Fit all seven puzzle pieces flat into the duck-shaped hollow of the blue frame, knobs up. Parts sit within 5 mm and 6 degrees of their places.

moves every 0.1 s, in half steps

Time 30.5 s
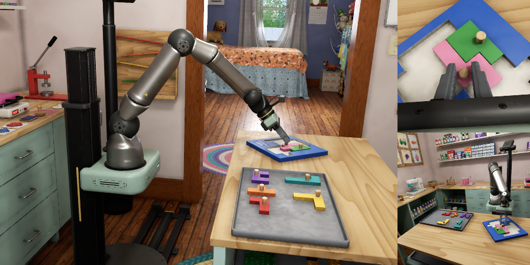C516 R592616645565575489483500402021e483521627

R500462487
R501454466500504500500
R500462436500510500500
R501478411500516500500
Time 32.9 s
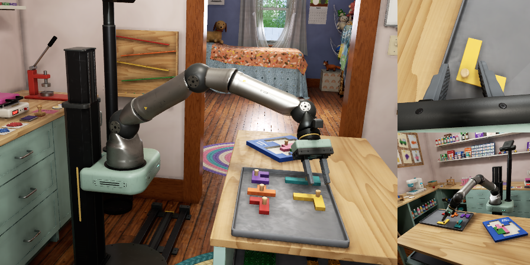C516 R589611524512577437402500481040e500547594

R501502488
hold
hold
hold
R500504500
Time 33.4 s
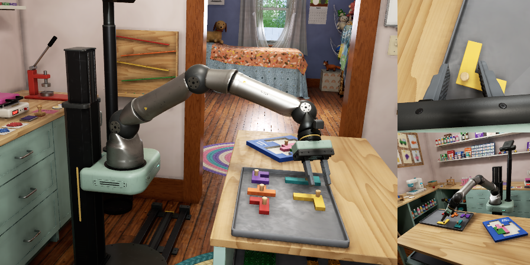C516 R590612523512577437402501481040e500548593

R500512500e500506493
R500524503e503508492
R499532502
R500526500
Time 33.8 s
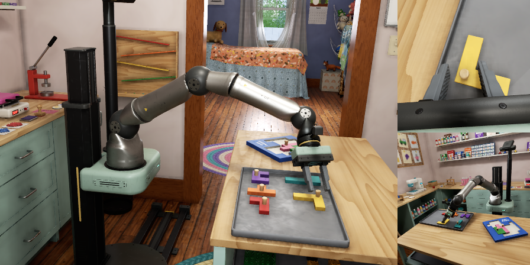C516 R589617523512577437402500481040e500549592

R500518500
R500508500
hold
R500500500500500500460
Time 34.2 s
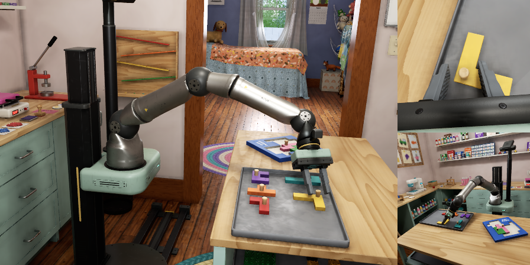C516 R590619523512577437402501481035e501550592

R500500500
hold
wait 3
R500494500
R500484500
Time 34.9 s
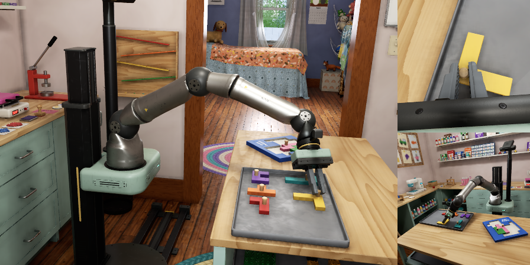C516 R590618523512577437402500481013e501550592

R500466500
R499452502500498500500
R500450507500490500500
R500460513499480502500
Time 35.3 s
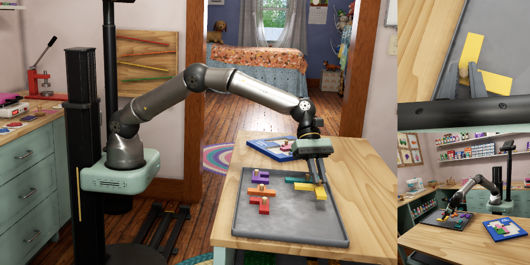C516 R590609524515577437402501478013e498546593

R501478526500472500500
R500492537500466500500
R498498550500462500500
R495500564502462501500
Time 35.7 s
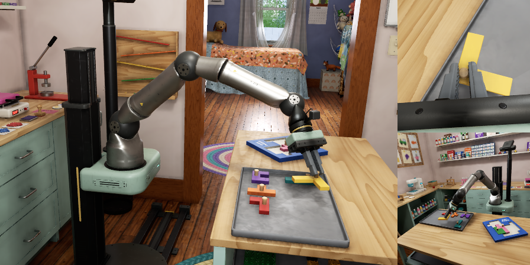C516 R589606532530576443411500454013e490536595

R491500573502462501500
R490500577500462500500e454458508
R491500580500462500500
R492500581502462501500
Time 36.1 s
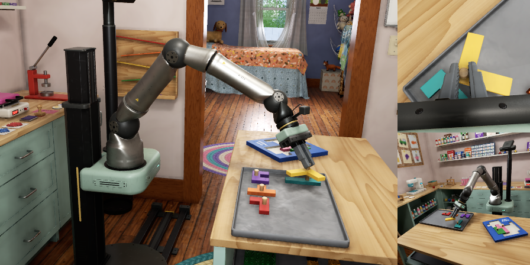C516 R587606549545576453428500431013e480526597

R491500583503462500500
R489500582502462501500
R488500583500462500500
R488502583500462500500
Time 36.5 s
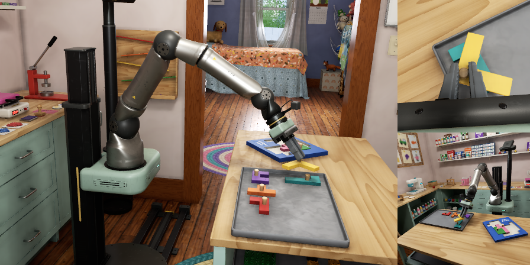C516 R585606567556577469451500413013e472520600

R488500583502462501500
R488500583502462501500
R488500583501460498500e472498474
R488500583500460500500
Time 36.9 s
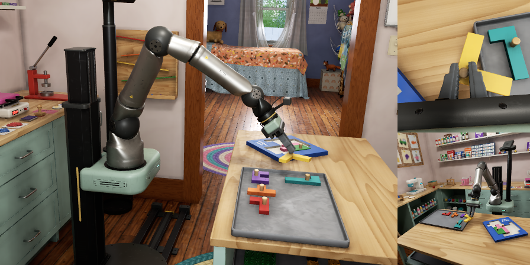C516 R582606586563576486479500402013e466518597

R487500582502462501500
R487502585502462501500
R487502582502462501500
R485502584502462501500
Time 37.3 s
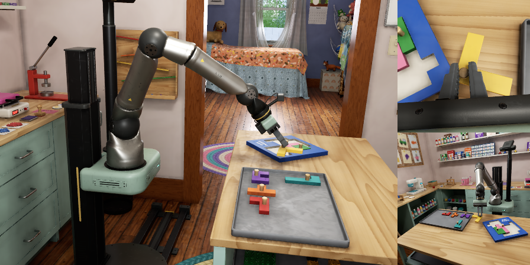C516 R579606604564577505508500400013e462520591

R485500584500462500500
R485500584501462498500e503530452
R485502578503462500500e508538446
R486504572502460501500e515542449
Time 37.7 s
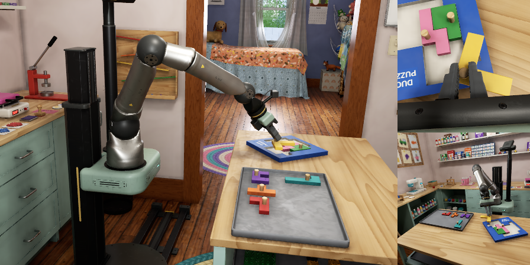C516 R576606623560577524536500407013e462525581

R487506565500460500500e521548448
R488506553500464500500
R491506536502470501500
R495506524500474500500
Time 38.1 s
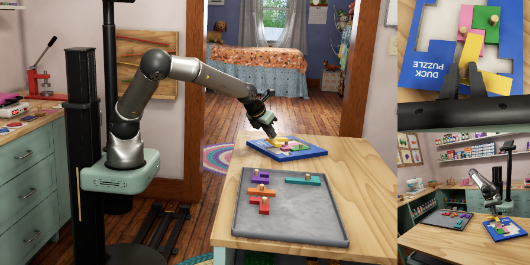C516 R573608634551577539560501420013e467536571

R497504515500482500500
R497502510500490500500
R499502504500494500500
R499500502500496500500
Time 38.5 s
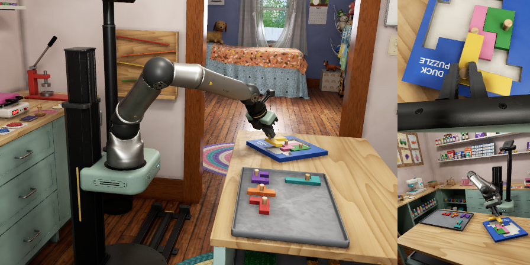C516 R573608637547577544568500427013e469540568

hold
R500500500
hold
hold
R500504500500498500500
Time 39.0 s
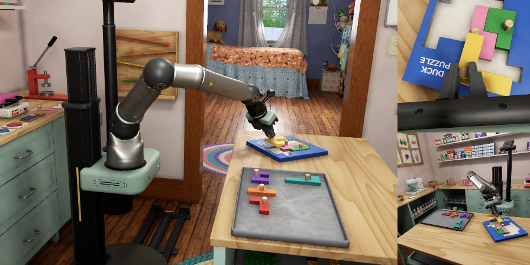C516 R573608637546577544569500427013e469541568

R499510502500496500500
R499516502501494498500
R499520502
R500518500500498500500
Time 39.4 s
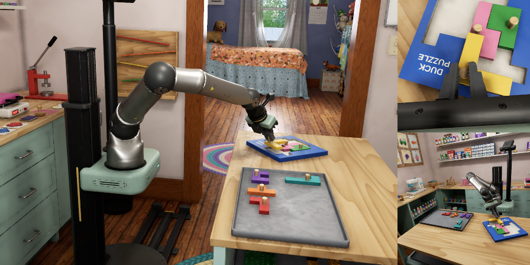C516 R572612637545576546571500430013e470543566

R500514500
R501510498
R500510500
R500510500
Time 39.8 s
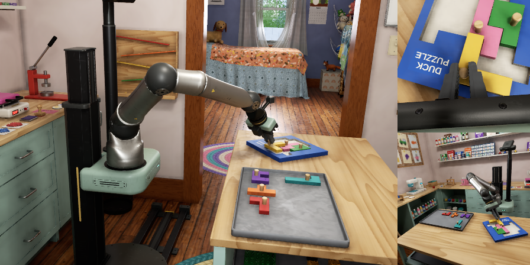C516 R572615637545577546571500430013e471544566

R500510500
R498512499
R498512499
R498508499
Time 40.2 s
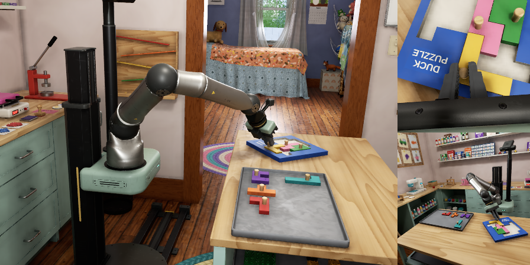C516 R572617637545576546571500430013e472545566

R499504502
R499502502
hold
hold
R500500500500500500510
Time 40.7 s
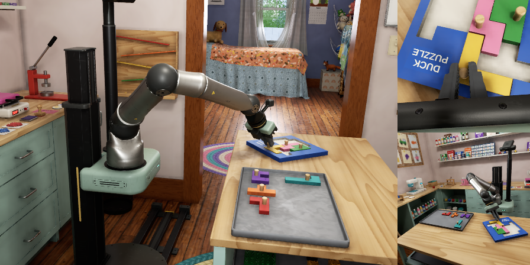C516 R572618637545577546571500430013e472545566

R500500500500500500508
hold
hold
hold
R500494500
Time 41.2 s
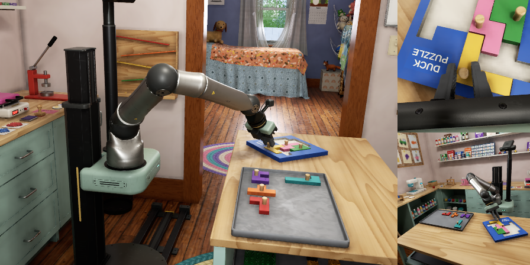C516 R572617637545577546571500430021e472545566

R500484497
R499468492
R496456482500504500500
R494458458500510500500e463486490
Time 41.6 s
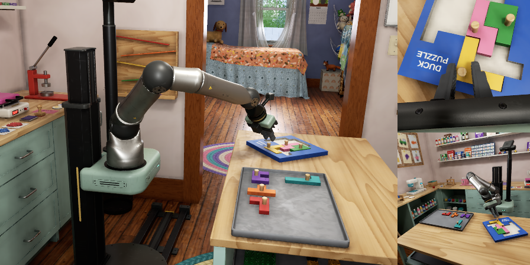C516 R571610634546577545570500428021e469543566

R490468430500518500500e451486486
R488484409500526500500e440478490
R484494401500532500519e438472499
R484500397500536500500e441468506
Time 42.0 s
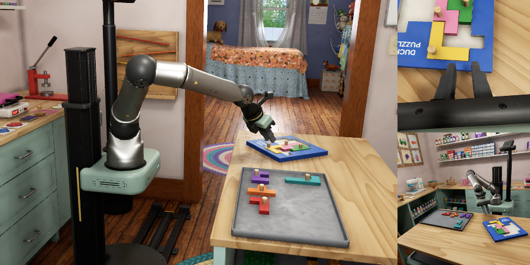C516 R569607614554577534553500415021e456538564

R484500394500538500500e446466512
R484502394500538500500e453466517
R482500393500538500500e459468522
R482500393499538502500e467468525
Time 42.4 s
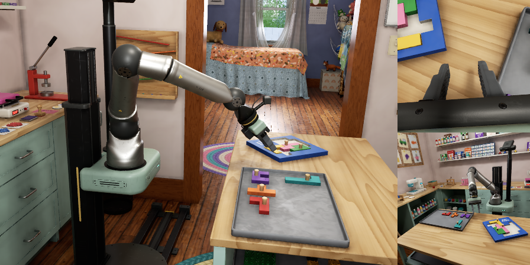C516 R565607590562577517526501404040e445531567

R482500393499538502500e474470528
R481500394500538500500e481472529
R481500394498540499500e487476528
R481500394497540500500e495478526
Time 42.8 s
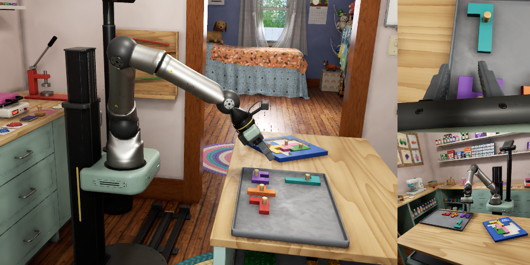C516 R561607566564577498497500400040e441525572

R480500393500538500500e503480527
R480500393500538500500e509484524
R480502393499538502500
R480506393499538502500
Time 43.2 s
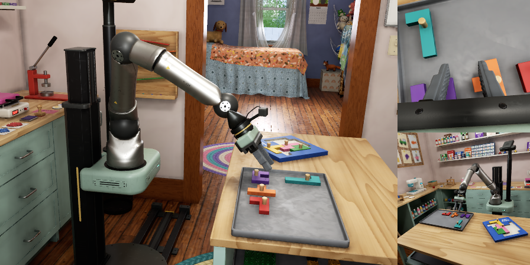C516 R556607542560577480468500405040e442522577

R478512395500538500500
R477514396498538499500
R477514396497536500500
R481512411499528502500
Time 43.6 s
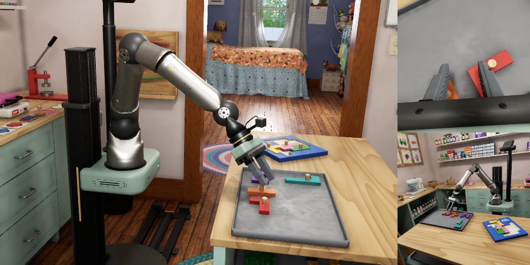C516 R552610519553577464444500417040e449523578

R485512429500520500500
R490508450500512500500
R494504468500506500500
R496500485500504500500
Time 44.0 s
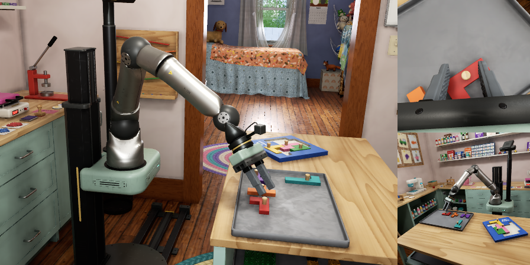C516 R549611509550577460437501422040e451526575

R499500494
hold
hold
hold
R499506502
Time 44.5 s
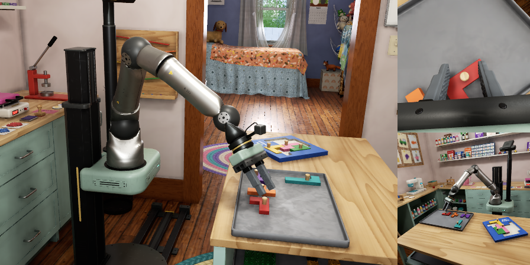C516 R549612509550577460437500423040e451526575

R499514502
R500524500e506506495
R500532500e510508493
R500528500e511506496
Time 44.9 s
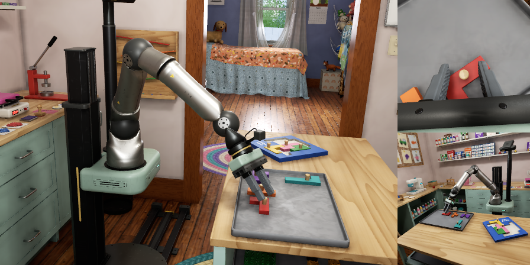C516 R549615509550577460437501423040e453527574

R500516500e507504498
Re503502500
hold
hold
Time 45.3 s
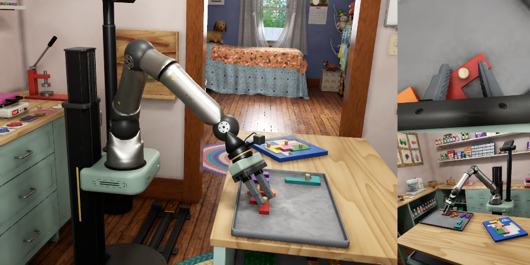C516 R549619509550577460437501423040e454528574

R500500500500500500460
hold
hold
hold
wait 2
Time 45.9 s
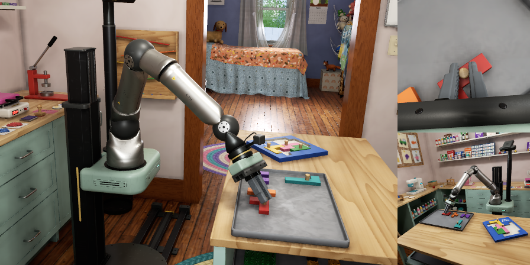C516 R549619509550577460437501423013e454528574

R500494500
R499486502
R500466503
R503452510
